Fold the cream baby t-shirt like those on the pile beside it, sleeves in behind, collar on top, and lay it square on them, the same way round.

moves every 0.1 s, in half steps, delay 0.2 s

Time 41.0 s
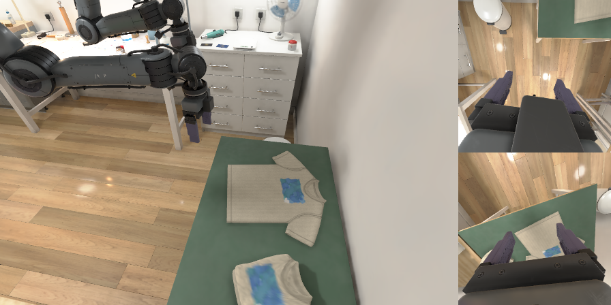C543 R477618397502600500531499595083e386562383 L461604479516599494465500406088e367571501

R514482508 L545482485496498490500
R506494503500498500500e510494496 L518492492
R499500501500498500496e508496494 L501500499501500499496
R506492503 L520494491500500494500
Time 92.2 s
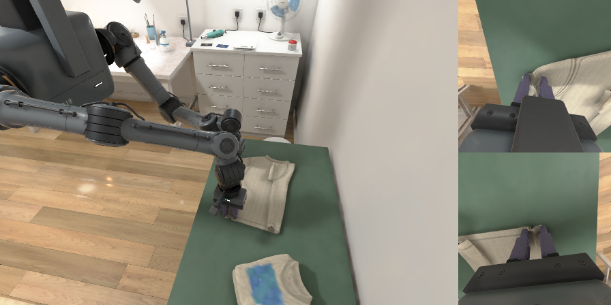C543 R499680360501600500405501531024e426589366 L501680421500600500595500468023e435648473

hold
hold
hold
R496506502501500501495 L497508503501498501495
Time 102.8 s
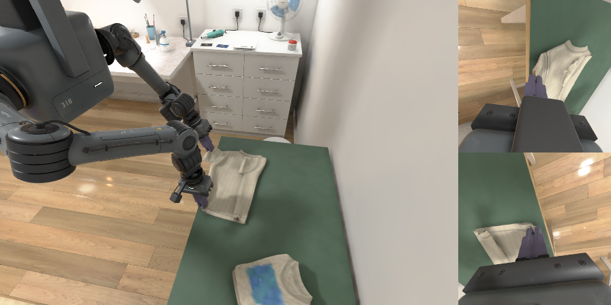C543 R476675367513599496406513531004e413577331 L480668430542590487585456472003e427653509

R510494496502500507500 L524482492500500503500
R511494497502500507500 L525484491500500503500
R511496497502500507500 L528486491502500504500
R511498497502500507500 L531488491503500506500
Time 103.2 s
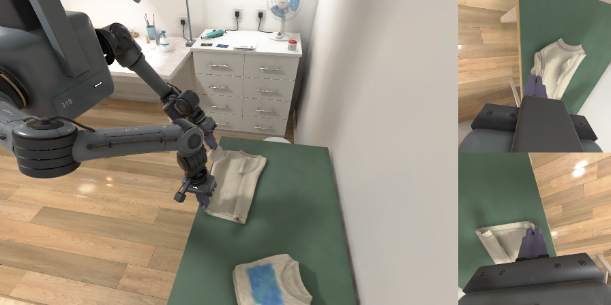C543 R478674366508600498405508531004e415576333 L485664428540591487586458472003e429652503

R513498495503500508500 L535488489503500508500
R515498495503500508500 L539490488502500510500
R514498494503500508500 L542490488503500508500
R513498495503500508500 L542492488504500510500
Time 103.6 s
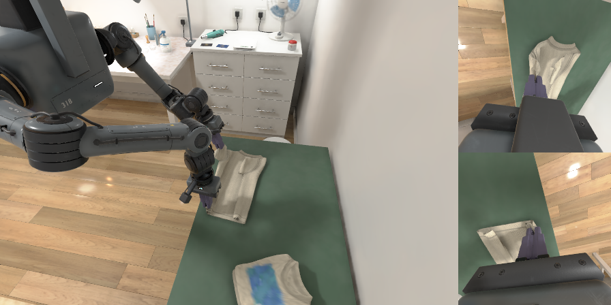C543 R481673366502600500405502531004e417577338 L492661426535593489588463471003e433651494

R515498495503500508500 L542496488504500510500
R515500495502500507500 L539500488503500511500
R513500495502500507500 L538506489503500514500
R511502497502500507500 L536510488505500515500
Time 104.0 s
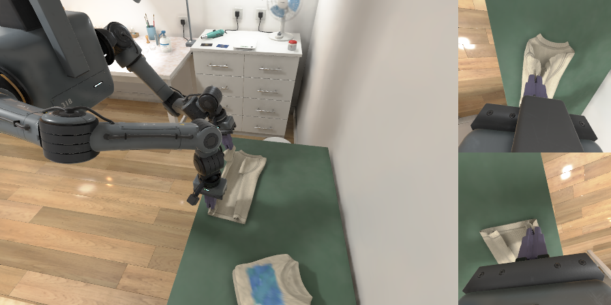C543 R484673364496600502405495531004e421578345 L501660423527596491591471470003e437648484

R511504497502500507500 L535514489506500517500
R511506497500500506500 L534518491506500517500
R510508496500500506500 L532520492505500515500
R507508496500500506500 L527518492505500515500
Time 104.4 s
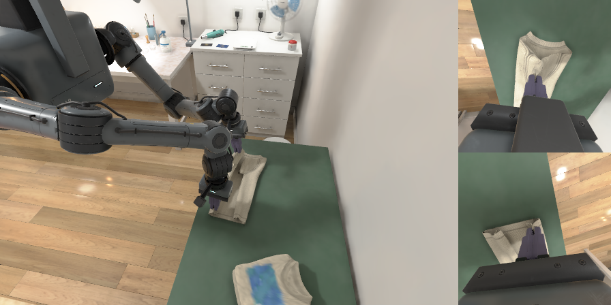C543 R487673363490599503405490531004e424581354 L509663420515599495594484469003e441643474

R508506497502500504500e507518545 L524518492505500515500
R508506497502500504500e505516544 L522518494505500515500
R508504497e505516538 L518518495506500517500
R508504500501500501500e503512525 L517518497505500515500
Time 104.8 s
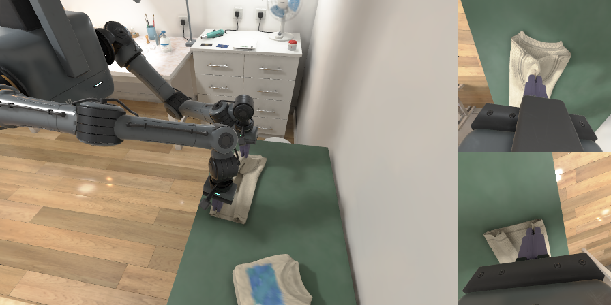C543 R488675363487599505406486531004e426585364 L515667418502600499595497469003e445636465

R507506498500500503500e499510521 L514518497506500514500
R504506498500500503500 L511518497505500513500
R501504499 L510516498503500511500
R500504500501500501500e500496497 L508512497502500510500
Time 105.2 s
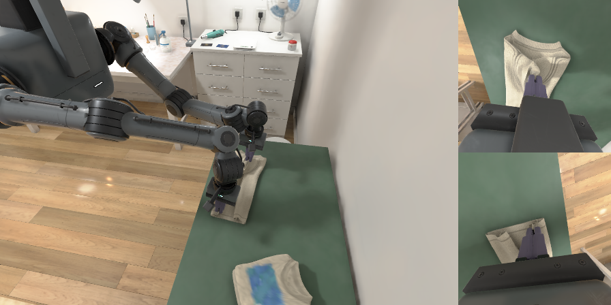C543 R490676362485599505406484531004e426587369 L519671417491599504594510469003e449628459

R500504500e501490493 L506510497502500507500
Re501490493 L503506500502500504500
L500502500501500501500
hold
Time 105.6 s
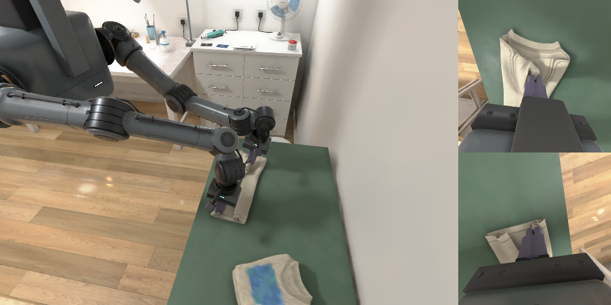C543 R490677362484599506406483531004e426586368 L520674417484599505594517469003e451623455

L500500500
hold
hold
R501500499500500500510 L500500500500500500510
R503502497499500499511 L503500500500500500513
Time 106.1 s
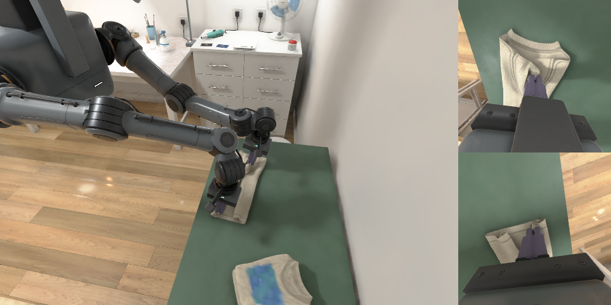C543 R490676362484599506406483531004e426586368 L520674417484599506594517469003e451623455

R504502498
R503500500500500497514 L503500500500500500516
R503500500500500497500 L504502498
R503500497498500496500 L506502497500500497503
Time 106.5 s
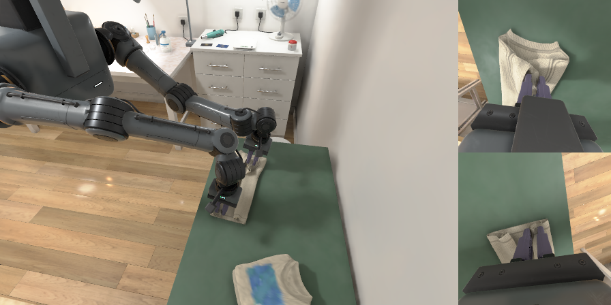C543 R491677362485599505406485531018e426586368 L521674417484599506594517469019e451622455

R504500498 L506500497
R506500497500500497500 L504502498
R506502500498500496500 L507502498499500499500
R506500497 L508502497
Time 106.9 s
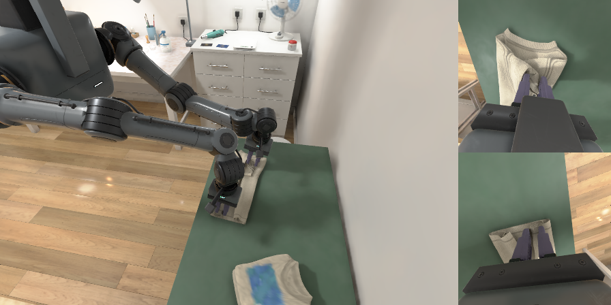C543 R492677362488599505406487531018e426585367 L522674416485599506594516469022e452621454

R508498497498500496500 L510500496498500496500
R510500498498500493500 L511500497
R511500497498500493500 L514502497498500496500
R510500496497500494500 L515502493498500496500
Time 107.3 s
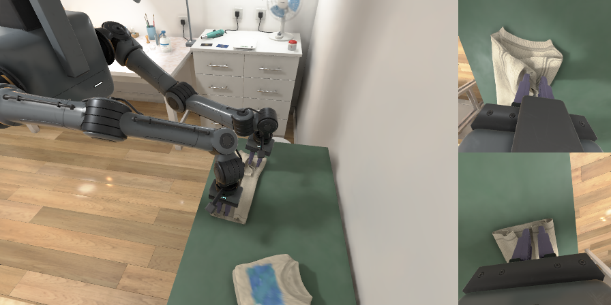C543 R494677361492600503405491531018e426584365 L524675416487599505594514469022e452620454

R510500498497500494500 L515502495498500493500
R510498498498500496500 L515500495498500493500
R508496497500500494500 L515498495497500492500
R508494497500500494500 L518494495496500490500
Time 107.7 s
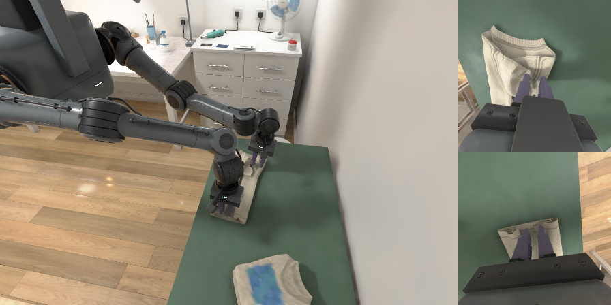C543 R496677361496600501405495531018e426584364 L527675415491600503595509469022e453618453

R507490496497500494500 L517494494497500489500
R506488500497500494500 L513492495498500490500
R504484498498500496500 L510490498498500490500
R503482497498500496505 L507488498497500489504
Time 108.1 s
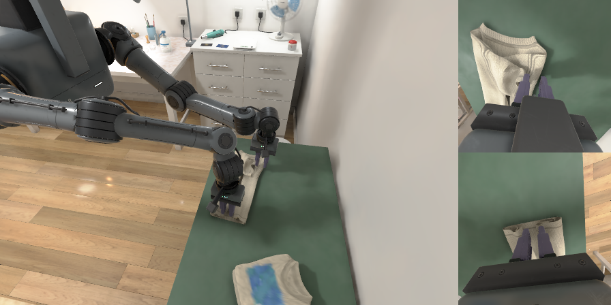C543 R497675360500600500405500531018e425581360 L531673413499600501595502469022e452619453

R500478500500500494500 L504482498496500490500
R500474500500500494510 L503478500497500492508
R500470500498500496500 L504474498497500492500
R500468500498500496516 L504472498497500492504
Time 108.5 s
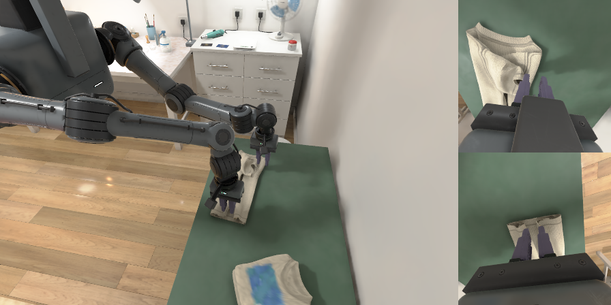C543 R497670360504600499405504531018e424576355 L532669413506600498595493469030e451623455

R499470501498500496500 L503470500497500492500
R500472500 L501472499498500493500
R500482500 L501484499
R500494500 L500496500
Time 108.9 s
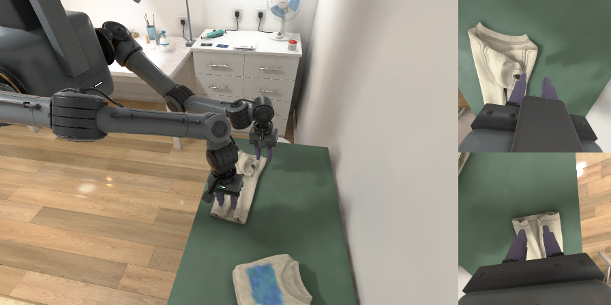C543 R497663360506600498405507531034e422571351 L532663413513599496594487469034e450625457

hold
hold
hold
hold
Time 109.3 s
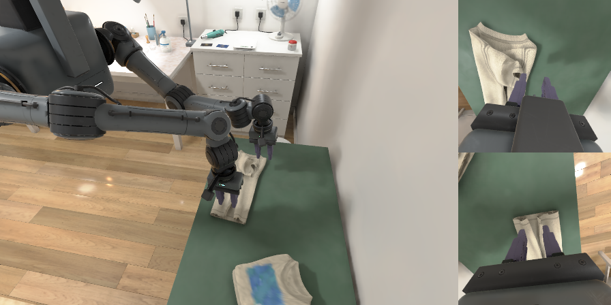C543 R497663360506600498405507531034e422570351 L532663413513599496594487469034e450625457

B501495504
B502484516
R500498497499500499500 B504468531
L500500494499500499500 B506456542
R498500493 L498500493 B507451547
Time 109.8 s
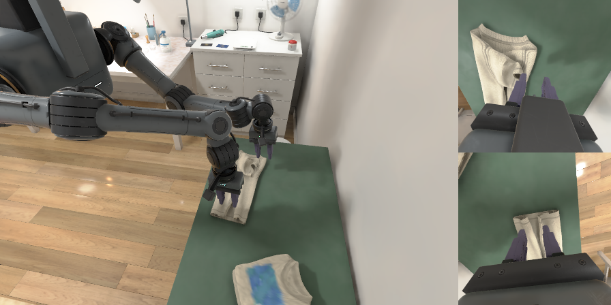C543 R499663361507600498404507528034e425570347 L532662415513599497595487472034e447625454

B507453546
B505462538
B503477523
hold
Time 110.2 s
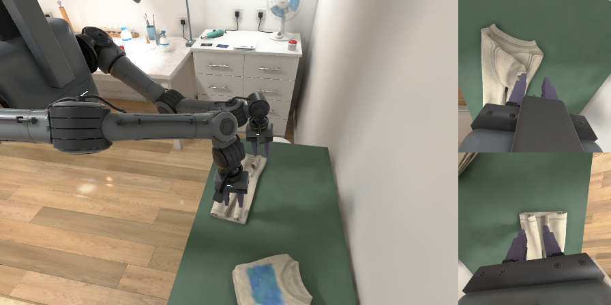C543 R504663360507600498401507515034e432570337 L529662418514599498598486485034e440626447

hold
hold
hold
hold
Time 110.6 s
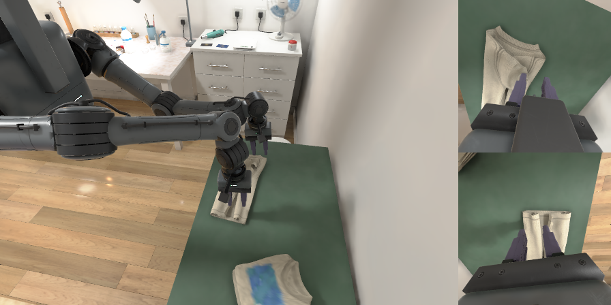C543 R505663361507600499401507512034e433570337 L529662419514599498598486488034e439626446

hold
hold
R497498497 L496500499500508500500
R494496492501502499500 L493500496503518500500
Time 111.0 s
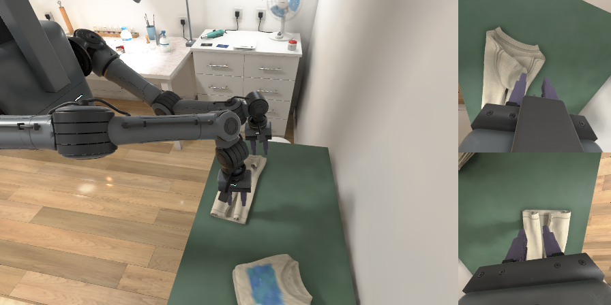C543 R505663361507600499401507512034e433570337 L529662419514599498598486488034e439626446

R491494486503502500500 L493502496503524500500
R488494483503502500500 L493500496503526500500
R488494483504502498500 L493500496504526498500
R487492482504502498500 L493502496504526498500
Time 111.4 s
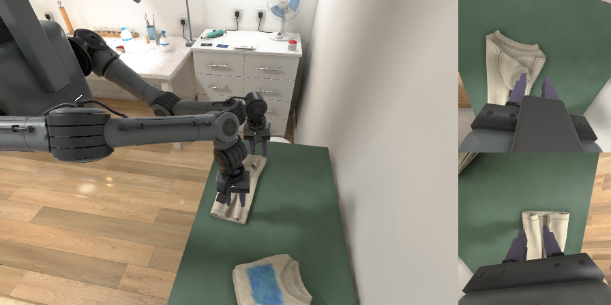C543 R503662358508600500401508513034e432569331 L527663418514599498596486474034e438628447

R485490478504504498500 L491504495503528500500
R485490478506504500503 L491502495503530500500
R484490476506504500500 L491502495503532500500
R482490475504504498500 L490504496504534498500
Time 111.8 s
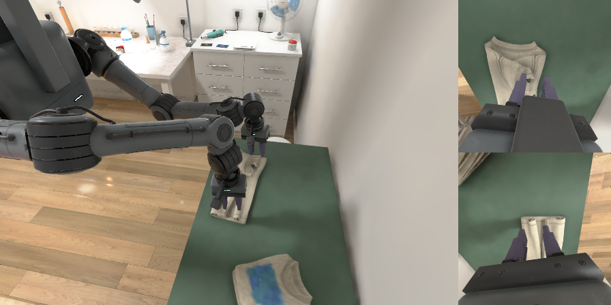C543 R500660354509600503402508516034e429567322 L526663417514599498588486454034e436630448

R480490475504504498500 L490504496504534498500
R478488474506504500500 L490504496504534498500
R478488471507504498500 L493506496503536500500
R478488471507504498500 L493506496504536501500
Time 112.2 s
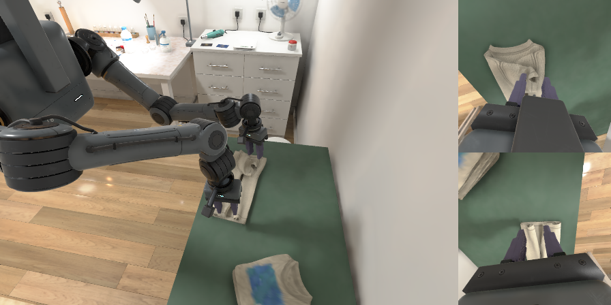C543 R496658349510599506402509519037e425565312 L524664417514599497573487433034e434633448

R477488469506504500500 L494504494506536500500
R477488469506504500503 L494506494504538498500
R475490471507504498500 L494508497504538498500
R475490471507506498500 L494508497504536498500
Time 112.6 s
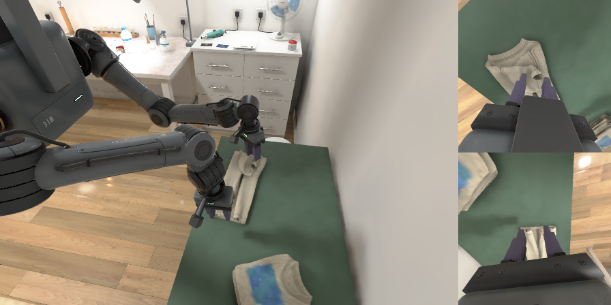C543 R491655342512599511403509523037e419564301 L522665416514599497551490415034e433635448

R475488471507506498500e468490461 L496508499504536498500
R475488471507504498504 L497508497504538498497
R477490472508504497500 L497508497506538500500
R477490472508504497500 L499508499506538500500
